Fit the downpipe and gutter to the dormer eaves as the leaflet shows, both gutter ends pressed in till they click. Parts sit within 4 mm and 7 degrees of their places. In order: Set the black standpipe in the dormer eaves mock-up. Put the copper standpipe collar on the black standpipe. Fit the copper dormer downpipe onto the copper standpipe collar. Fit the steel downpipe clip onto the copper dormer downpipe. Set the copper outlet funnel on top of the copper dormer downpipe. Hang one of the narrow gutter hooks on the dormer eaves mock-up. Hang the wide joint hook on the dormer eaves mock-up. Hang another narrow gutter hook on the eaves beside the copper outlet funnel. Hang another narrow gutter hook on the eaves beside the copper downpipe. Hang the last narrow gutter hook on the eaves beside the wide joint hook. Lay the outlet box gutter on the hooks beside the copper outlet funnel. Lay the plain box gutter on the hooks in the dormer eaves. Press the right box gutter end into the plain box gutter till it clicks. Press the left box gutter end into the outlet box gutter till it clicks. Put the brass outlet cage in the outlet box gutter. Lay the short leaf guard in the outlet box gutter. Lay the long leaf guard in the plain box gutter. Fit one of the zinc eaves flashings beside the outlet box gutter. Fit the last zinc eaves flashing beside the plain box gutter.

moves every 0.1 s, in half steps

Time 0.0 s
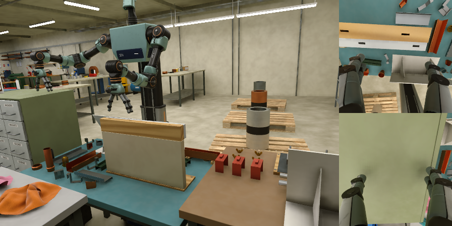C514 R267542660500600500588500452126t500425646i512574647m488574647e315495723 L425566553500600500413500549126t500575645i512426647m488426647e462535619

R504496501t500501500i500499500m500499500 L502498502
R500492492497504505500t500509500i500491500m500491500 L512494491495504507500
R493484477492508510500t500512500i500488500m500488500 L527484473488510517500
R487472462487512515500t500511500i500489500m500489500 L542470462475518526500
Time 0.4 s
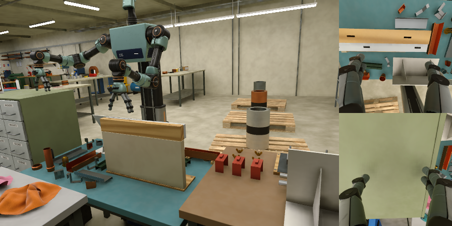C514 R266541658497600498586501449116t500433646i512566647m488566647e315495723 L427565551495600496414498552126t500575645i512426647m488426647e467536618

R485464454486516518500t500508499i500490499m500490499 L548458460464526533500
R484462450484520520500t500507500i500489500m500489500 L543460474452530534500
R484462450482520521500t500506500i500489500m500489500 L530470489441530528500
R484468458484518518500t500506500i500488500m500488500 L522466489436532523500
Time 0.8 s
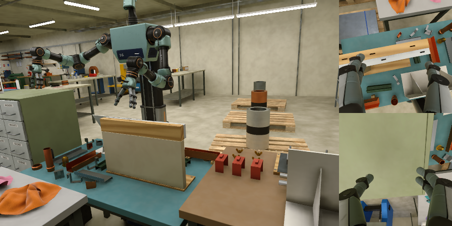C514 R261532646481597487577506437091t500443646i512552647m488552647e315497719 L435557544468588464429503570126t500575645i512426647m488426647e489541623

R485476469487516515500t500507500i500489500m500489500 L523448474433536521500
R491484479492510510500t500507500i500496500m500496500 L526428463432536518500
Rt500508500i500495500m500495500 L532416460434532515500
Rt500509500 L532424470439522512500
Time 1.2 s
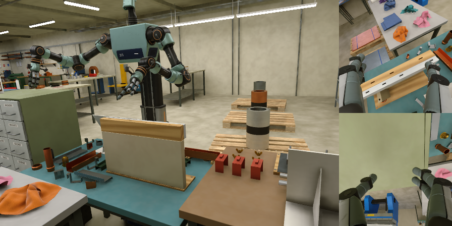C514 R259530642475595483573507432075t500451646i512544647m488544647e315499716 L439541536448560439446532578126t500575645i512426647m488426647e518536626

Rt500498500i500499500m500499500 L529440483446514506500
Rt500505500i500493500m500493500 L519458496458506504500
Rt500501500i500499500m500499500 L509472502470504503500
Rt500505500i500499500m500499500 L503486503482502502500
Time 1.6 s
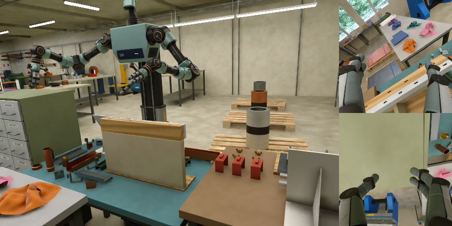C514 R259530643475595483573507432067t500455646i512540647m488540647e315498716 L442533535443540428449551569126t500575645i512426647m488426647e533528628

Rt500503500 L502494502
Rt500508499i500494499m500494499
Rt500502500i500501500m500501500
Ri500501500m500501500
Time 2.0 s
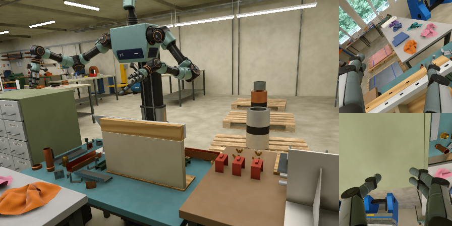C514 R259530642475595483573507432061t500460646i512538647m488538647e315499716 L442533535443539428448552568126t500575645i512426647m488426647e534528629

Rt500498500
hold
R503496505 L505498505
hold
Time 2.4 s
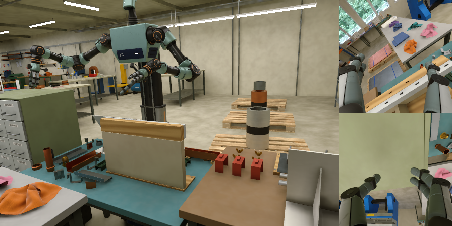C514 R259530643475595483573507432065t500458646i512541647m488541647e315498716 L443533535443539428448552568126t500575645i512426647m488426647e535528629

R505496503
hold
hold
L502498502
B499502508
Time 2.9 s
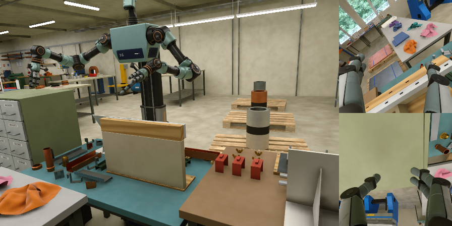C514 R259530643475595483573507432065t500458645i512541647m488541647e315498717 L443533535443539428448552568126t500575645i512426647m488426647e535527629

B497507523
B494513542
B492517555
B490520565
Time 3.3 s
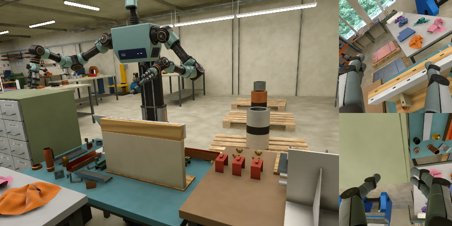C514 R269530624477595481580507440065t500458645i512541647m488541647e318498703 L463532535451539422442552563126t500575645i512426647m488426647e546527638

B489521569
B489520566
B491517559
B493513546
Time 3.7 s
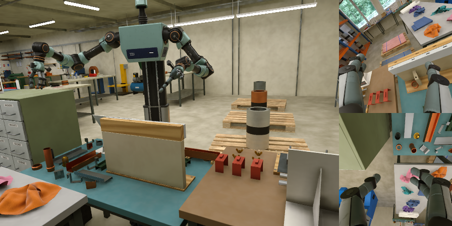C514 R295529591480595477589508456065t500458645i512541647m488541647e326498678 L502533541466539414431551551126t500575645i512426647m488426647e562527657

B496508530
hold
hold
hold
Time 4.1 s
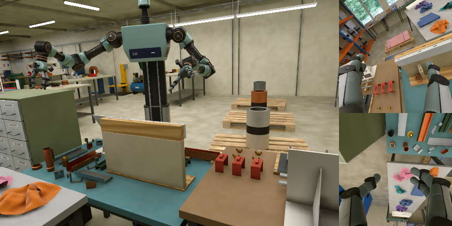C514 R303529584482595476592508461065t500458645i512541647m488541647e329498671 L512533544471539413428551547126t500575645i512426647m488426647e566527663

hold
hold
hold
hold
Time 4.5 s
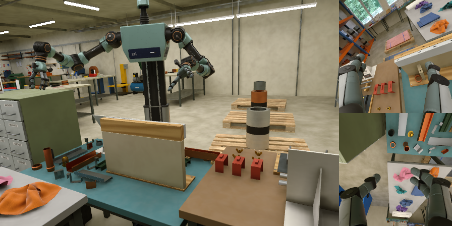C514 R301530584482595476592507461065t500458645i512541647m488541647e329498672 L510533544471539413428552547126t500575645i512426647m488426647e566527663

hold
hold
hold
hold
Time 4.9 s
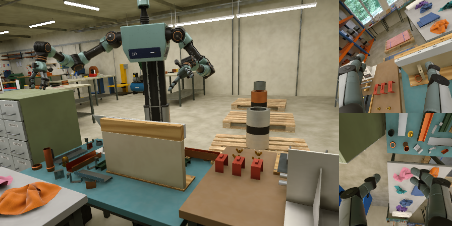C514 R301530584482595476592507461065t500458645i512541647m488541647e329498672 L511533544471539413428552547126t500575645i512426647m488426647e566527663

R502502502 L502502502
R503512504e500518498 L504514502e498516500
R503528504e500534498 L504530502e500532498
R502542502e500546498 L502544502e500544500
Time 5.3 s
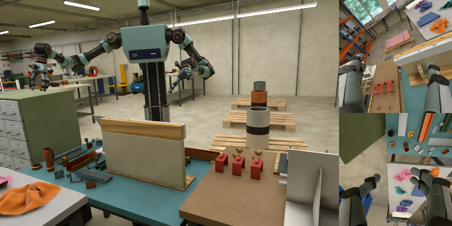C514 R302533584482595476592507461065t500458645i512541647m488541647e329501672 L511536544471539413428552547126t500575645i512426647m488426647e566530663

R500550500e502548498 L500550502e492548503
R502548502e502548498 L502550502e494548503
R502546504e502546500 L502546502e498546502
R502540504e500546498 L502542502e500544498
